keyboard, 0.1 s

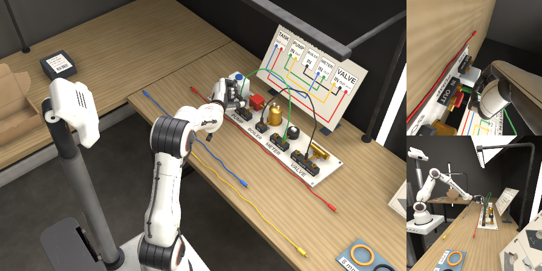R 120 1280 1329, 81 38 44, -48 0 88, 0, tips 24 56 154, 27 75 156, 9 62 91, -14 58 81, -31 59 73. Base. Camera 1373, -2 75 66, 100 3 0

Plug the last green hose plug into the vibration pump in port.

> a1 f1 w1 middle 0 0 -1
